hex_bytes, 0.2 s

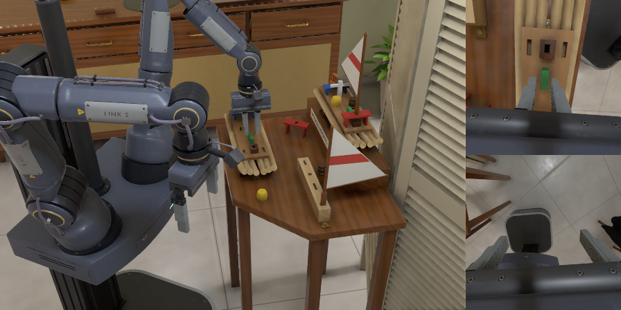R -94 686 769, 0 100 0, -42 0 -91, 110. L 21 882 1318, 1 99 -10, -99 0 -13, 21. Base. Camera 990, -2 59 80, 100 4 0

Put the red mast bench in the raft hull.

7FB8027FE80080080000072069D6897F5762942723800800800
